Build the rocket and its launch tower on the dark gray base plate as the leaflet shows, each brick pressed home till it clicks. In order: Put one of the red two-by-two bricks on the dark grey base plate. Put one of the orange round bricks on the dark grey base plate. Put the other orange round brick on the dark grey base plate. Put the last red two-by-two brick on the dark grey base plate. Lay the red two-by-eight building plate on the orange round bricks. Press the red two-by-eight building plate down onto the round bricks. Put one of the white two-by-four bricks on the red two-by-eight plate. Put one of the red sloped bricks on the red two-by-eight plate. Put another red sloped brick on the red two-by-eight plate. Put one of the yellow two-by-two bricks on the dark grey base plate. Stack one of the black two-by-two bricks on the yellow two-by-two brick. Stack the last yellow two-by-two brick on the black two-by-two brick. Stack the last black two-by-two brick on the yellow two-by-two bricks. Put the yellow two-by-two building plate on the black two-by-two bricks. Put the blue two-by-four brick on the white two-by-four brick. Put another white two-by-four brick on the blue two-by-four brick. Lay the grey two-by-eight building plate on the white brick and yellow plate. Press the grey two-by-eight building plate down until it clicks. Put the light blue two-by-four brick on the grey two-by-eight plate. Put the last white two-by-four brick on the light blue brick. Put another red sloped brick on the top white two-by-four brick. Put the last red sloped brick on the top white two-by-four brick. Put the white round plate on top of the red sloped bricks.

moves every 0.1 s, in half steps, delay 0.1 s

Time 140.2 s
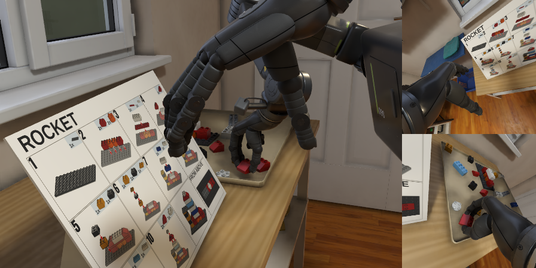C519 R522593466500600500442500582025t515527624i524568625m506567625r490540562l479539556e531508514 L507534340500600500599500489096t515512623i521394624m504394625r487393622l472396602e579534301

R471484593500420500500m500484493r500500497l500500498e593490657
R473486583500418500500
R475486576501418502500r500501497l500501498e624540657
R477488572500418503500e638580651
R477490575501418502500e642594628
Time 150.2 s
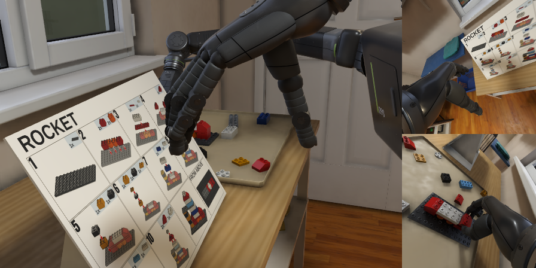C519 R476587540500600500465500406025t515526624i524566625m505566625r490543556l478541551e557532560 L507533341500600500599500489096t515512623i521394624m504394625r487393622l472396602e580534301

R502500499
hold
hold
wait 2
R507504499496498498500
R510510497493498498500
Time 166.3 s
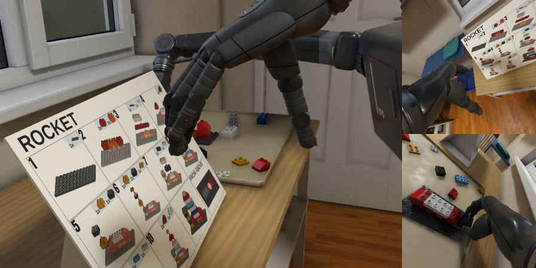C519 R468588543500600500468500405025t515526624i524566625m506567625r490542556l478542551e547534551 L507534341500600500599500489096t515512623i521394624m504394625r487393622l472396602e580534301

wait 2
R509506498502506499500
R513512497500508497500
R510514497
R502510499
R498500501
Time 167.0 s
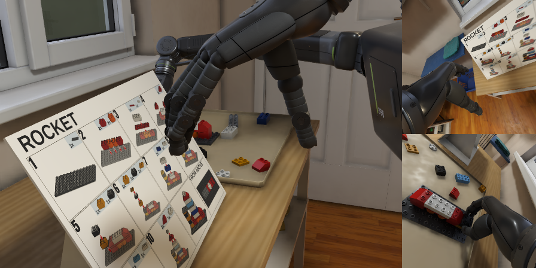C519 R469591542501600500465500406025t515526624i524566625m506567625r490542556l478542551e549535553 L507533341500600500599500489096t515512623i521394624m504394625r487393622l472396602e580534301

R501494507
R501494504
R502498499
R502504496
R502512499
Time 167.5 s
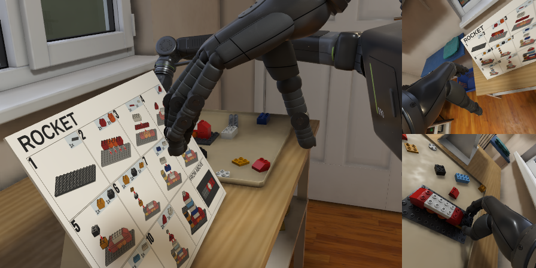C519 R469591543501600500465500406025t515526624i524566625m506567625r490542556l478542551e548535553 L507534341500600500599500489096t515512623i521394624m504394625r487393622l472396602e580534301

R503518500
R503522500
R503522500500498500500
R503520500
R503510500
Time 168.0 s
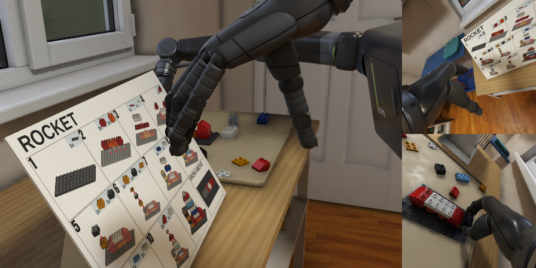C519 R469592542500600499465499406025t515526624i524566625m506566624r490542556l478542551e548536553 L507534341500600500599500489096t515512623i521394624m504394625r487393622l472396602e580534301

R501500502502500499500
hold
R501500502
hold
hold
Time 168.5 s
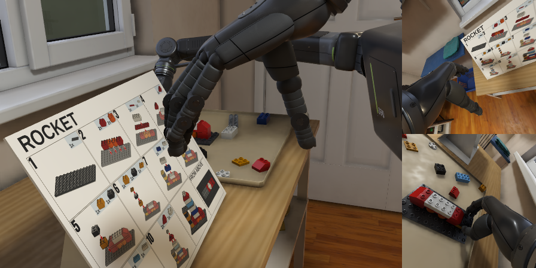C519 R469591542501600500466500406025t515526624i524566625m506567625r490542556l478542551e548536553 L507534341500600500599500489096t515512623i521394624m504394625r487393622l472396602e579534301

hold
R503500500t501517496i499492498m500492498
R501498502t500499500i500499500m500499500
Ri500501500m500501500
R501496502t500499500i500502500m500502500
Rt500499500i500502500m500502500
R503490500t500498500i500503500m500503500
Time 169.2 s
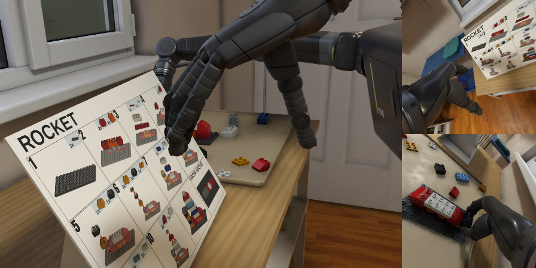C519 R469591543501600500466500406030t515523624i524568625m507568625r490542556l478542551e548536553 L507534341500600500599500489096t515512623i521394624m504394625r487393622l472396602e580534301

R502472499t500493500i500507500m500507500r500500503l500498503
R498454491t500495500m500506500r500499504l500499503
R481452461500504500500r500497504l501498506e489474483
R462464427500508500500r500499505l500499504e475478471
R449478402500512500500l500500503e464482460
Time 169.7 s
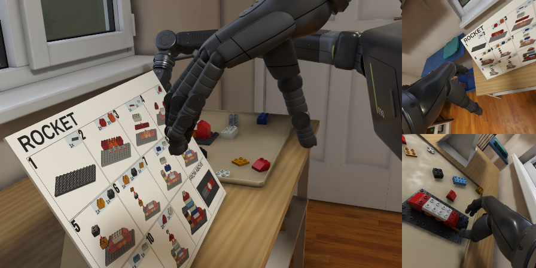C519 R468585541501600500465500406043t515518624i524575626m507575625r490541560l478540554e548533552 L507533341500600500599500489096t515512623i521394624m504394625r487393622l472396602e580534301

R445488395500514500500r500500504l500500502e463488456
R445492395498518501500i499500500e461490454
R443492396500518503500r500500502
R443492396500518503500l501500501
R445494395500516503500
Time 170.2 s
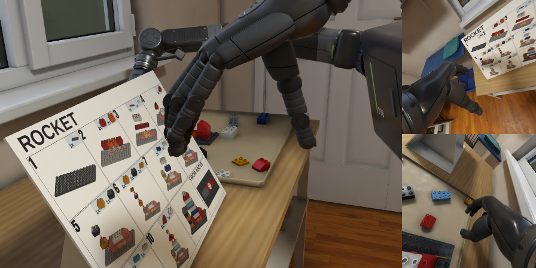C519 R454582517501600500454500411043t515517624i524576626m507576625r490540565l478540558e539529542 L507534341500600500599500489096t515512623i521394624m504394625r487393622l472396602e580534301

R450502404498514501500
R455512415501512502500l500499501
R471526444
R485532470501504502500e485514470
R496526493498502501500e495510488
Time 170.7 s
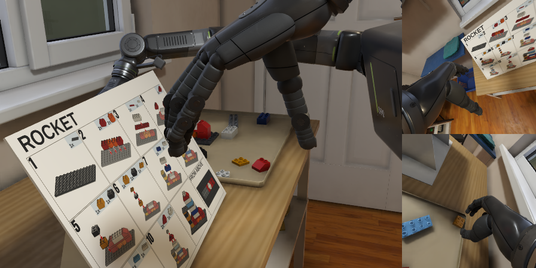C519 R443584495500600500445501417043t515517624i523576626m507576625r490541566l479539560e530531526 L507534340500600500599500489096t515512623i521394624m504394625r487393622l472396602e580534301

R500514500
hold
R504500502
hold
hold
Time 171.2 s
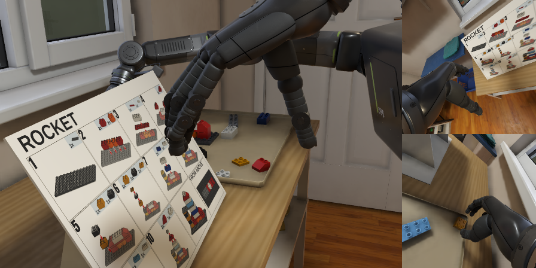C519 R442588494500600500444500417043t515517624i523576626m507576625r490541566l479539560e529533525 L507534341500600500599500489096t515512623i521394624m504394625r487393622l472396602e580534301

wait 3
R503498503
hold
hold
R504498502
hold
hold
R506494508506500498500
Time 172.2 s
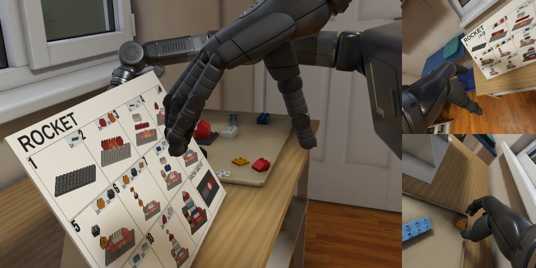C519 R442588494500600500444500417043t515517624i523576626m507576625r490541566l479539560e529533526 L507534341500600500599500489096t515512623i521394624m504394625r487393622l472396602e580534301

R510492515510502494500
R514502520515502490500
R512518521517502489500
R510530515514500491500
R506530508
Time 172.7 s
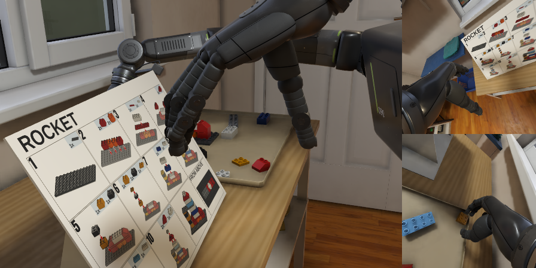C519 R444589498506600508443510418043t515517624i523576626m507576625r490541566l479539560e529531524 L507534341500600500599500489096t515512623i521394624m504394625r487393622l472396602e580534301

R504520502
R504510502
R508510509502500499500
R512510514i501501500
R515510518i501501500
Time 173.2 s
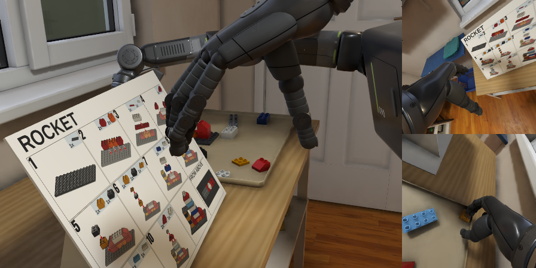C519 R444592498507599511443513419043t515517624i523575625m507576625r490541566l479539560e528533523 L507534340500600500599500489096t515512623i521394624m504394625r487393622l472396602e580534301

R520510520
R521510522
R518504519i500499500
hold
R508500509
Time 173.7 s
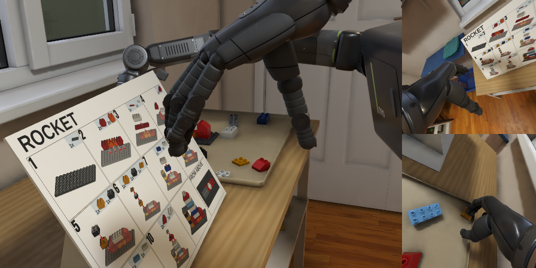C519 R448593502507599511443513419044t515517624i524576625m507576625r490541566l479539560e531532529 L507534341500600500599500489096t515512623i521394624m504394625r487393622l472396602e580534301

R505486506500500500500
R503472503498500501500m500500501
R495460491490500506500
R490464479485500510500
R489482478485500510500e501502502
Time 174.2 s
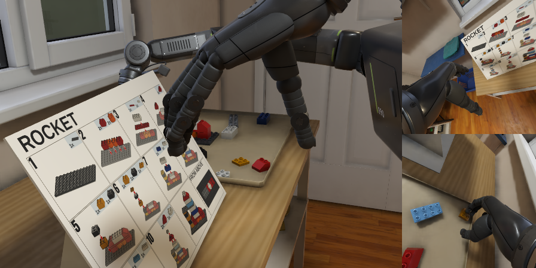C519 R448589502506599509443511418043t515517624i524576625m507576626r490541566l479539560e532530531 L507534341500600500599500489096t515512623i521394624m504394625r487393622l472396602e580534301

R490498482488500508500e500506497
R494506490491500505500
R499506496
hold
hold
